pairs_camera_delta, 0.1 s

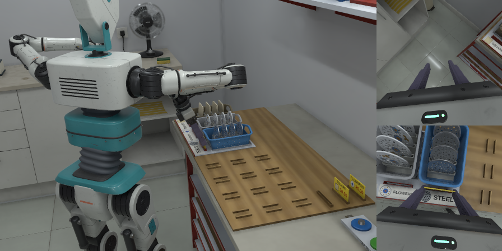R 56 57 1932, 43 80 42, 22 36 -91, 89. L -397 -201 2203, 24 68 69, 90 11 -43, 60. Base. Camera 1665, -7 -92 -38

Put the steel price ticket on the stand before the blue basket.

R: position x=+0 y=+4 z=+1 rotation rx=-0.1 ry=-0.9 rz=-0.4 grip=-13 | L: position x=+0 y=+0 z=+0 | base forward=+0 left=+0 turn_left=+0.0
